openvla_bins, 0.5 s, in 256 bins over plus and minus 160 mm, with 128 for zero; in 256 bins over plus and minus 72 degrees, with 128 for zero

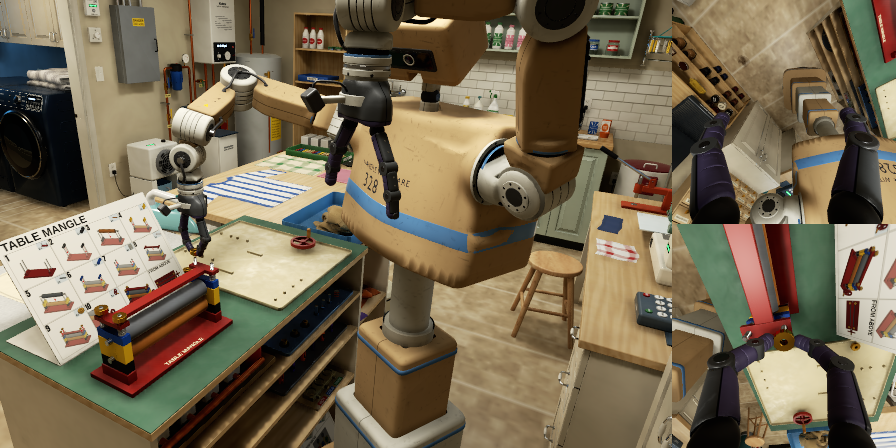R -351 62 1197, -4 93 38, -76 -27 59, 21, tips 0 -19 145, 0 18 146. L 32 -45 657, -4 92 38, -53 -34 78, 126, tips 0 75 146, 0 -74 147. Base. Camera 725, 4 -93 -38

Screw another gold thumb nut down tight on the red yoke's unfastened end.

127 141 133 128 128 128 11 128 128 128 128 128 128 128 128 128 128 128 128 255 128 128 128 128 128 128 128 128 128
